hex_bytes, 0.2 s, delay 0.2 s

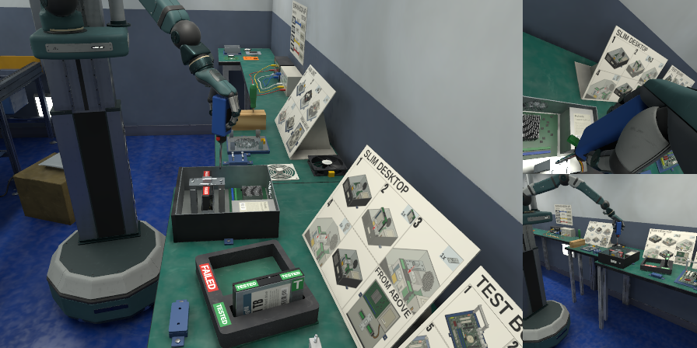R -95 382 1021, -3 100 -6, 84 0 -55, 36, tips 16 21 124, 21 71 124, 5 73 125. Base. Camera 661, 1 47 88, 100 -2 0

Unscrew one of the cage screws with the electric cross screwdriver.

7F28007FF800800800C6A800800800800800800800800800800800800
